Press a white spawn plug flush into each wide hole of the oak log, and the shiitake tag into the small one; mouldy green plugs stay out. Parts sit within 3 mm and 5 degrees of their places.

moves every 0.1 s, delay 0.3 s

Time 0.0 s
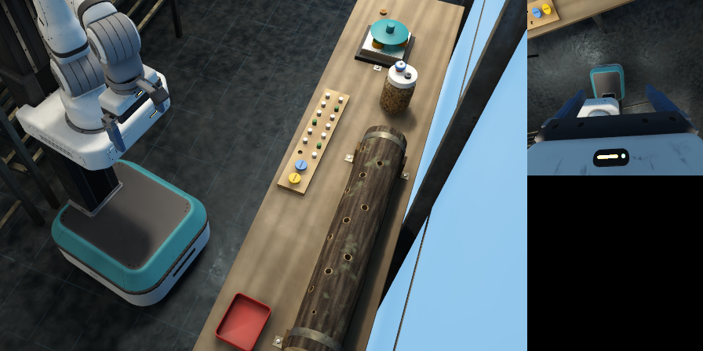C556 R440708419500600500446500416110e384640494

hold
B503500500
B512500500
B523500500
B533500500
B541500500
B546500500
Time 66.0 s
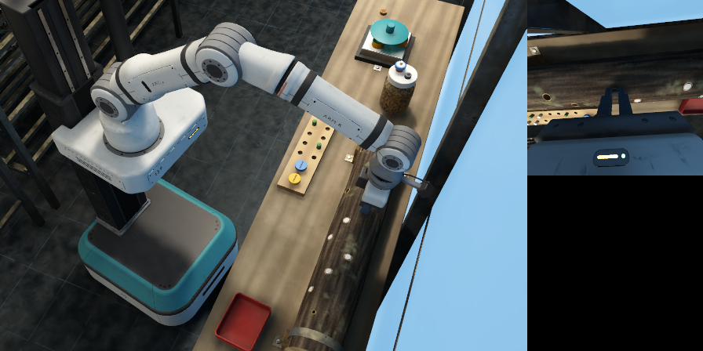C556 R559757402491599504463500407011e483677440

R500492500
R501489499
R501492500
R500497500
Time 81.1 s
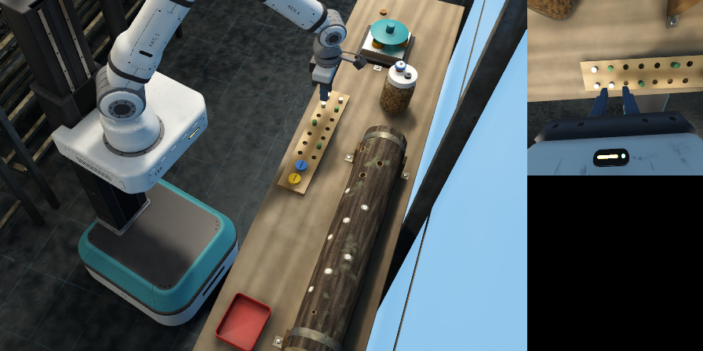C556 R545773502505600500463502407026e469657487

hold
R500501500
R500508499
R500515499
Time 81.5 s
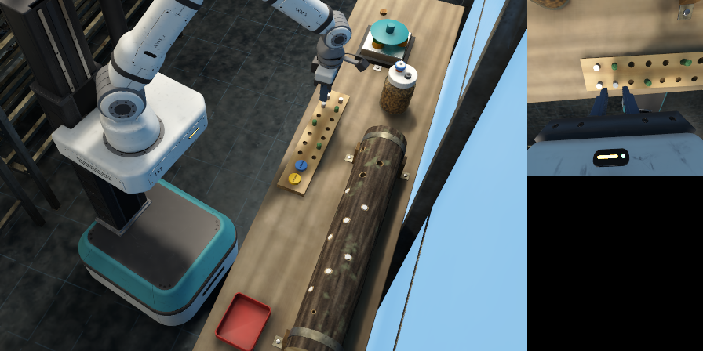C556 R545776505501600500463500407026e472660488

R500520499
R500519500
R499515500
R500510500
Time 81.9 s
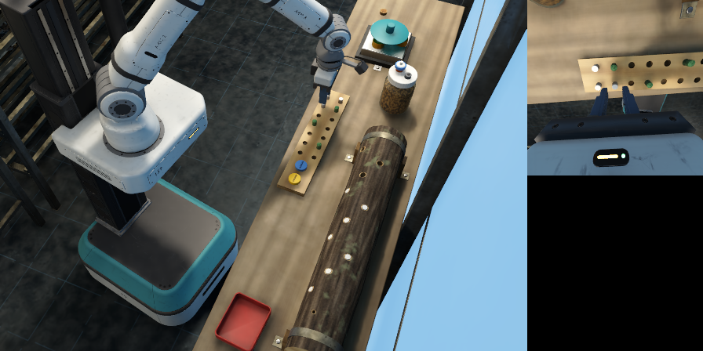C556 R545779504501600500463500407026e474661489

R500504500
hold
hold
R500500500500500500474
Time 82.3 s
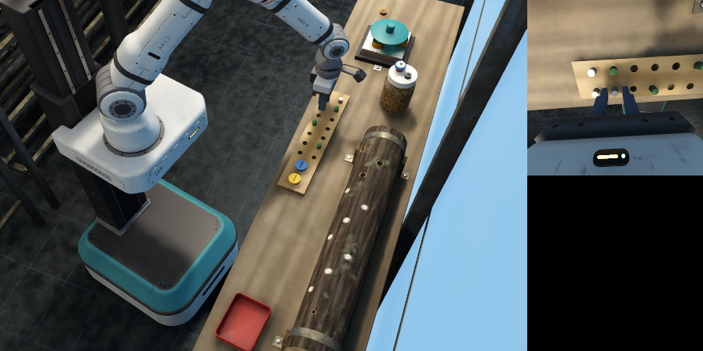C556 R545785504501600500463500407026e477663489

hold
hold
hold
hold
hold
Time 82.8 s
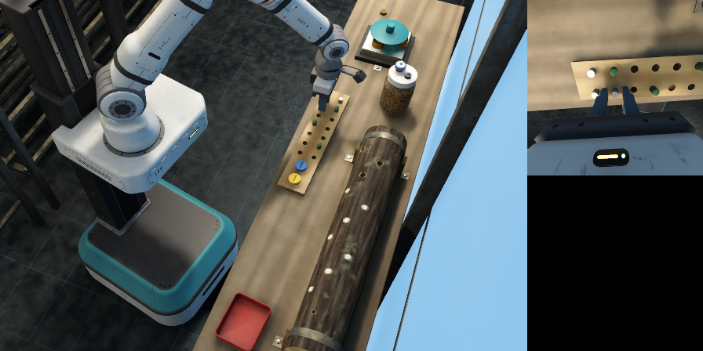C556 R545786504501600500463501407024e477663489

hold
hold
R500486497
R500472493500500499500
R501460482499500497500
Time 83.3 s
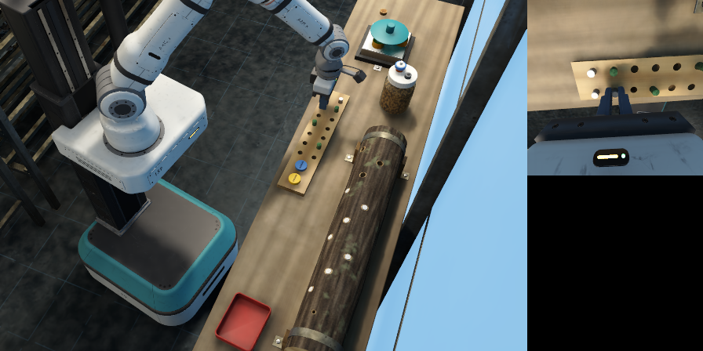C556 R545786504501600500463501407011e477664489

R502458471498500495500
R504460461497500494500
R505464454497500493500
R505470450496500492500
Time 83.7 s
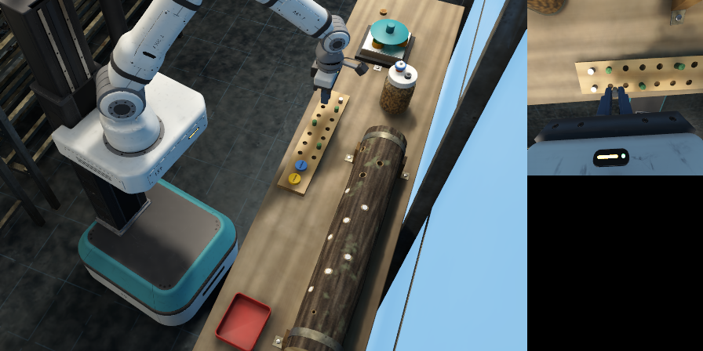C556 R545774499504600500463501407011e472659487

R506473447496500491500
R506476446496500491500
R506478445496500491500
R506480445496500491500
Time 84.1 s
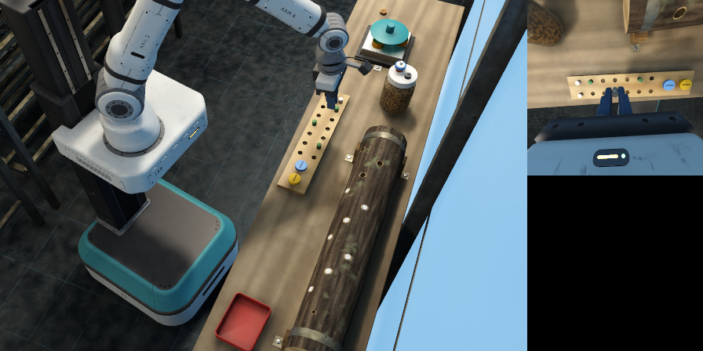C556 R547760480514599495463501407011e461652479

R506480445496500491500
R506480445496500491500
R507482445496501492500
R508486448497501493500
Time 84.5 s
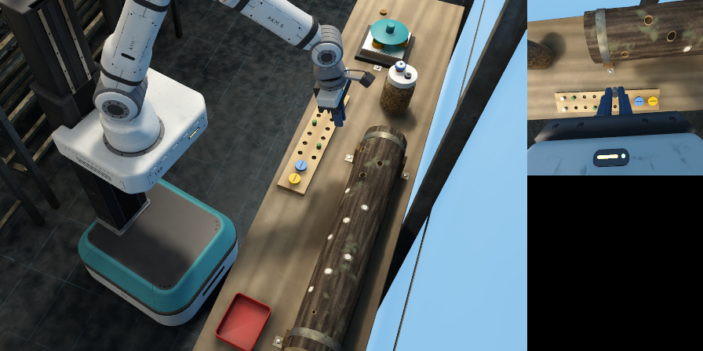C556 R550751458527596491464501407011e454648472

R509493453497500494500
R509503464498500496500
R509509476498500497500
R507508488
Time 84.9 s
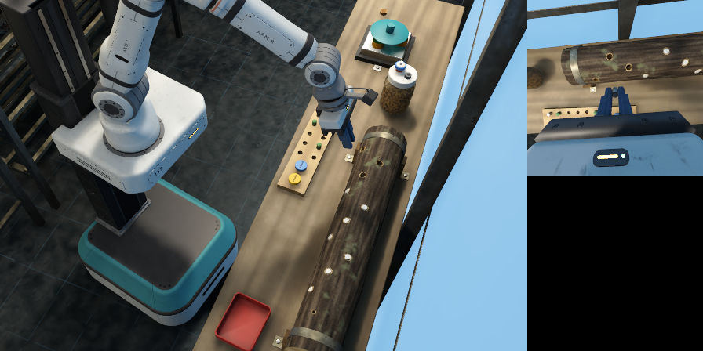C556 R553744436537592486463501407011e450647466

hold
hold
hold
R503506500
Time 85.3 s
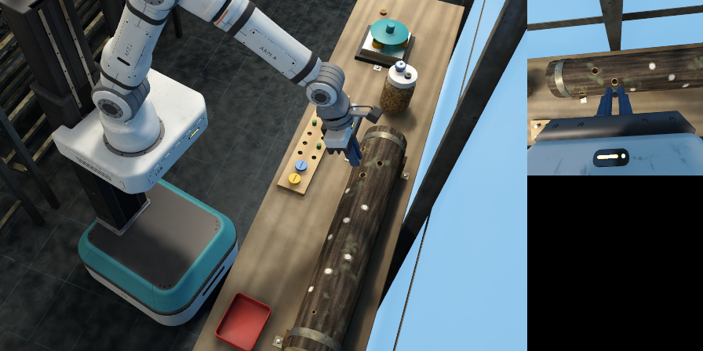C556 R556747427540590484463500407011e454649462

R506512499
R508516498
R508516498
R507514498
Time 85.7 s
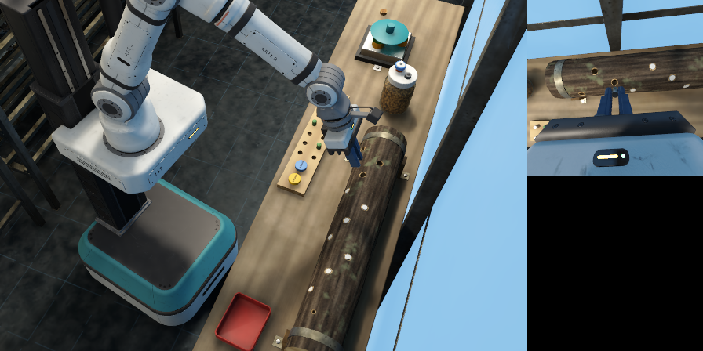C556 R556748427540590484463500407011e454649462

R505513498
R504510498
R504509498
R504508499
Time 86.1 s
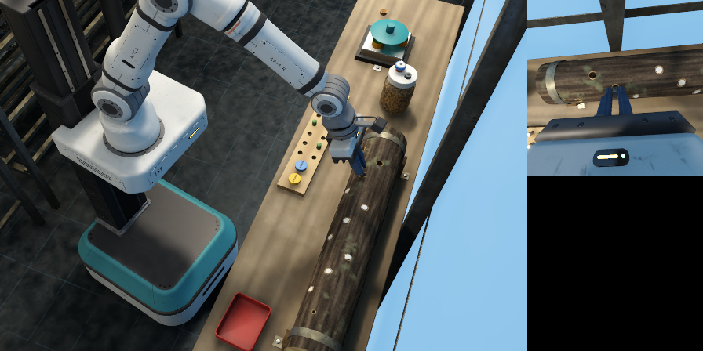C556 R559755426540590484463500407011e459652460

R504508500
hold
R502505500
hold
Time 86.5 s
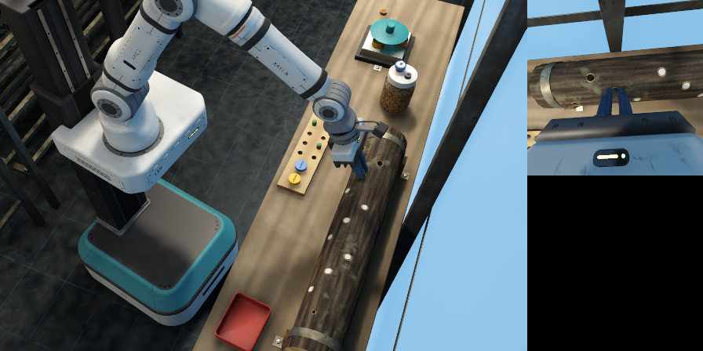C556 R560757425540590484463500407011e462654459

hold
R501502500501500500510
R500501501501500500507
R500499501
R499497501
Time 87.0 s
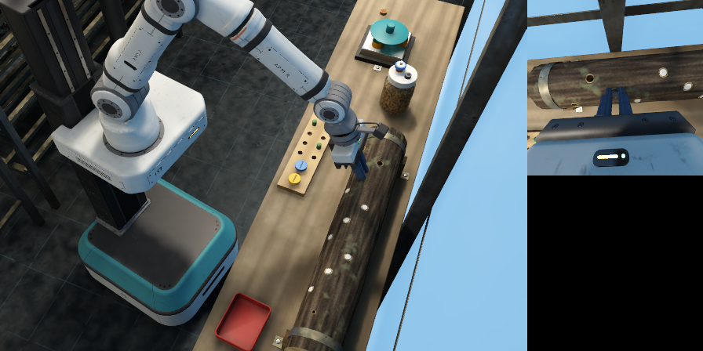C556 R561758425540590484463500407011e463654459

R497493501
R495490502
R496492502
hold
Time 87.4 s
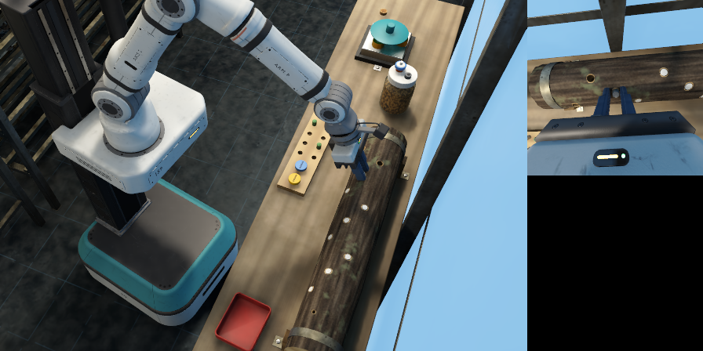C556 R561758426540590485463500407018e462654459

hold
R500500500500500500482
hold
hold
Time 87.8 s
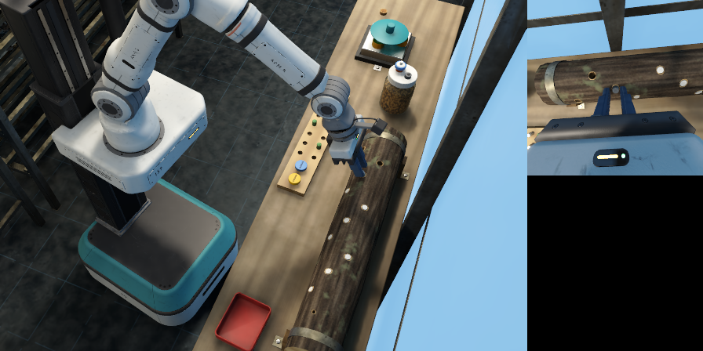C556 R559755426540590485463501407018e460653460

hold
hold
hold
R500501500
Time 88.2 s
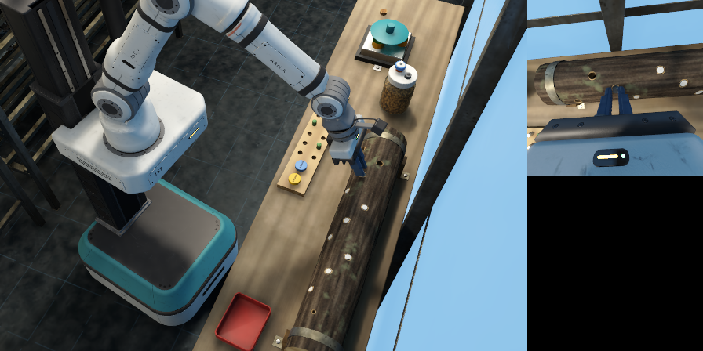C556 R559755426540590485463501407006e460653460

R502505499
R504509498
R506512498
R507514497
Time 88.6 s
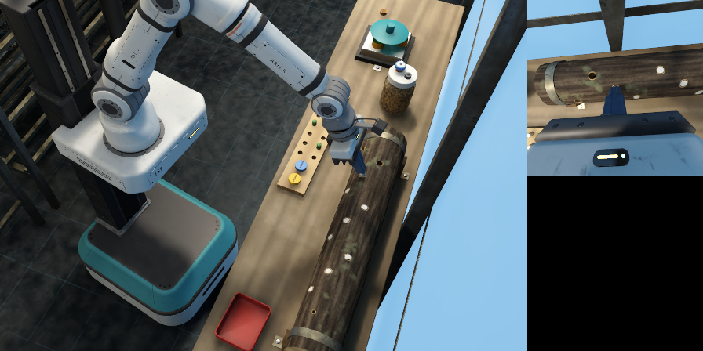C556 R559755426540590485463501407000e460653460

R507516497
R508517497500500501500
R508518497
R508517497
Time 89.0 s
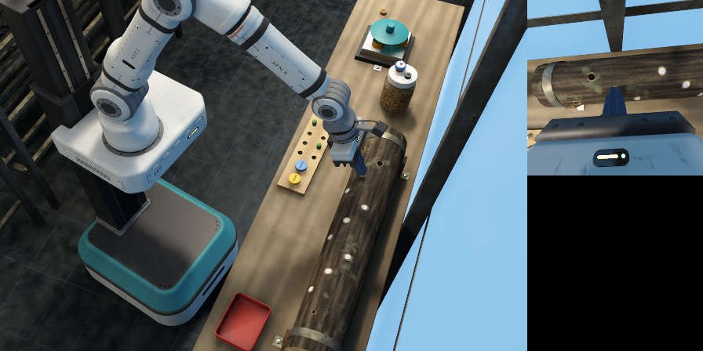C556 R560757426540590485463501407000e462654459

hold
hold
R499498501
R492482507
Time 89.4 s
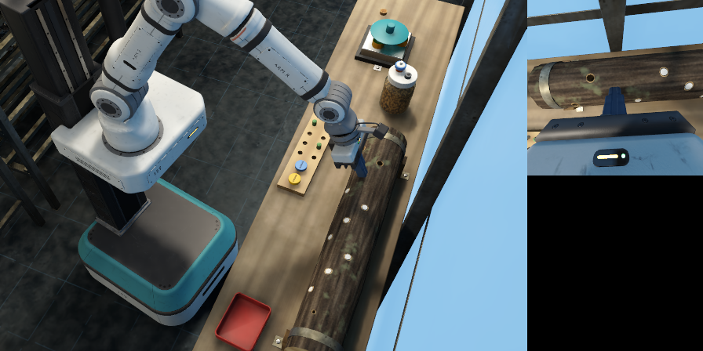C556 R561758426540590484463500407000e463655459

R486475524501500502500
R483479542501500503526
R489495552502500505500
R493506553503500507500
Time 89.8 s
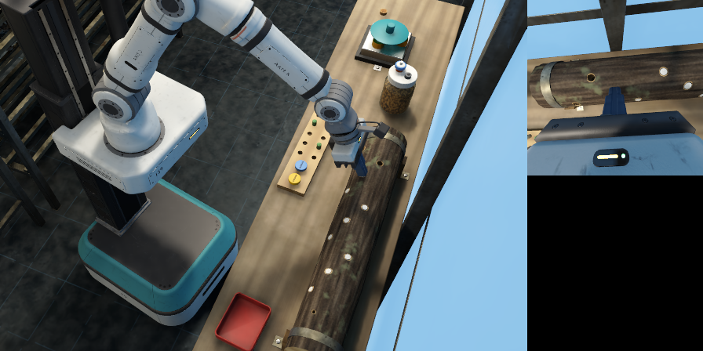C556 R560756426539591485463500407000e461653460

R494510553503500508500
R494511554503500508500
R495512554503500508500
R495512553504500508500
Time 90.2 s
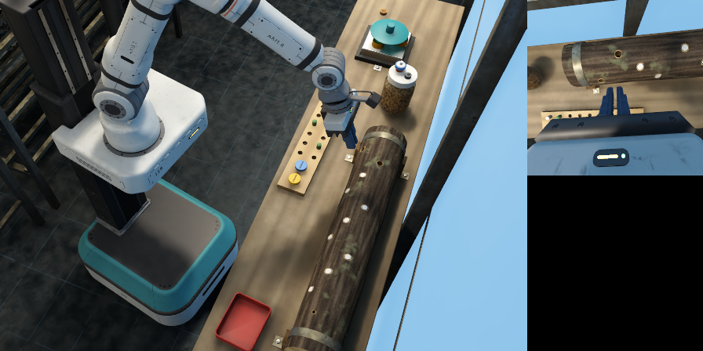C556 R555752445533593487463500407010e456649468

R495512553504500508500
R495512554504500508500
R494514554504500508500
R495514553504499508500
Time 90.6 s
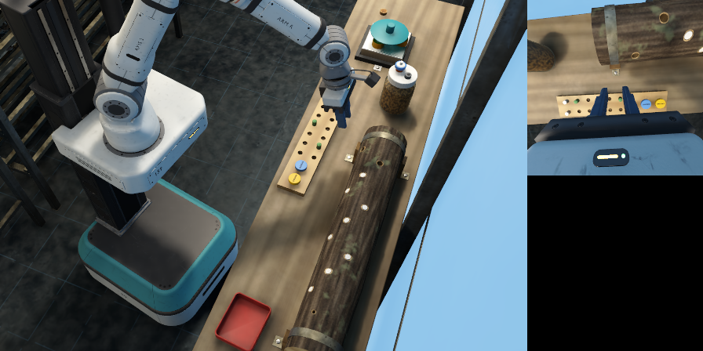C556 R553757467522597491463500407026e460651474

R495516552503499508500
R495517551503500507500
R495520546503500506500
R496521538503500505500
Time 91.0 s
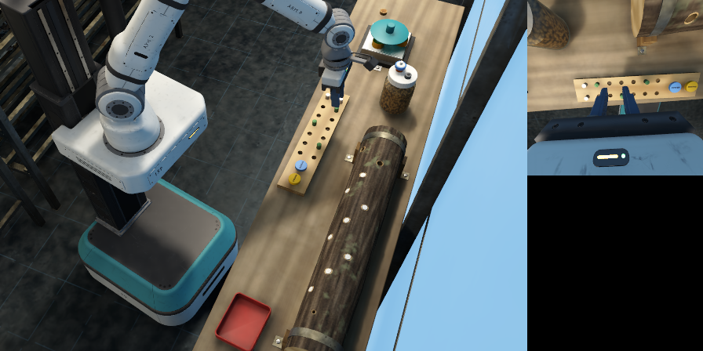C556 R551762489511599496463500407026e465654482

R498521527
R499520517501500502500
R499512508
hold
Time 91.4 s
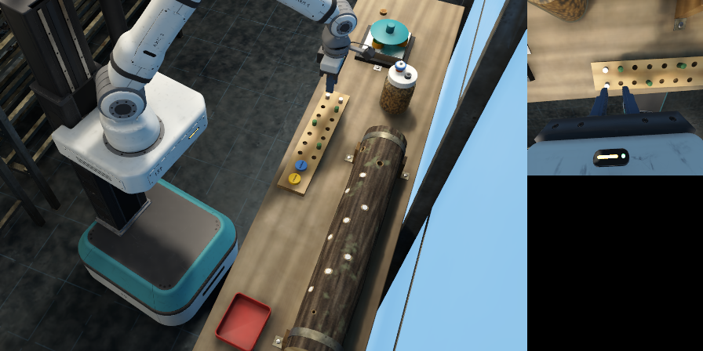C556 R549770508502600499463500407026e472660490

R500500500
hold
hold
hold
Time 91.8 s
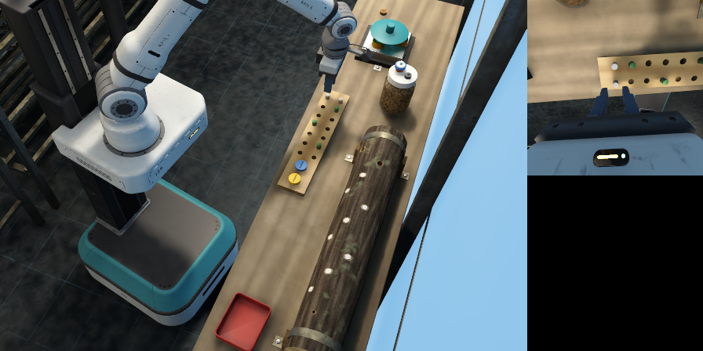C556 R549776513500600500463500407026e475662492

R500507500
R500516500
R500521500
R500520499
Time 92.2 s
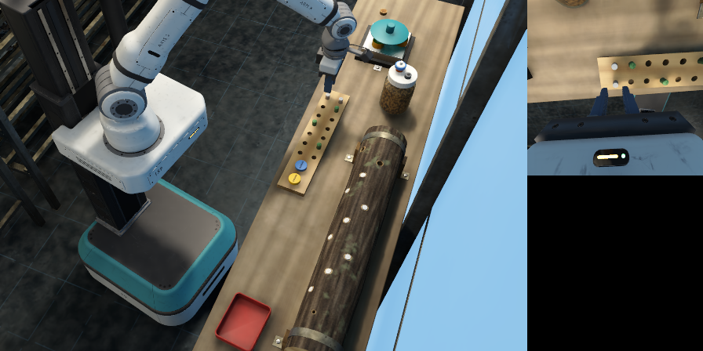C556 R549776513501600500463500407026e475662492

R499515499
R500509500
R500504501
hold
